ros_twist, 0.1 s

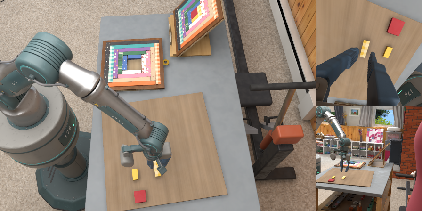R 574 -127 82, -6 -3 -100, -95 -31 7, 28. Base. Camera 693 -458 1163, -12 47 -88, 98 18 -4

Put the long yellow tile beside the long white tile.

twist: {linear: {x: -0.001, y: 0.000, z: -0.028}, angular: {x: 0.00, y: 0.00, z: 0.00}}
gripper: {position: 0.028}
cmd_vel: {linear: {x: 0.000, y: 0.000}, angular: {z: 0.00}}
